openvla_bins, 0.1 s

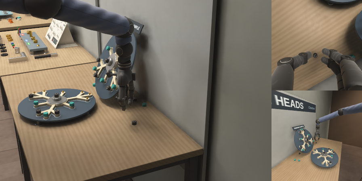R -47 60 1720, 1 91 42, 25 -41 88, 30, tips 0 -27 177, 15 26 178, -15 25 178. Base. Camera 822, -2 -92 -39

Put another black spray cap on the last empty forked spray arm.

136 135 129 128 133 129 51 128 128 128 128 128 128 128 128 128 128 128 128
